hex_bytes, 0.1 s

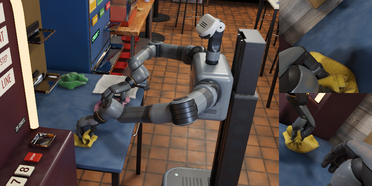R -108 870 1439, -36 90 -22, -78 -43 -46, 48, tips 17 14 123, 26 79 125, 6 79 124, -16 80 121. L -212 917 1246, -12 99 2, 97 13 -20, 5, tips 16 -32 124, 24 -53 125, 6 -53 125, -13 -49 121. Base. Camera 1705, 2 48 88, 100 -3 0

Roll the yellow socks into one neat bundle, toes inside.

8008008008008008007E28008008008008008008008008008008008007FE7F17D67E38007FFFFF800800800800800800800800800800800800800800800
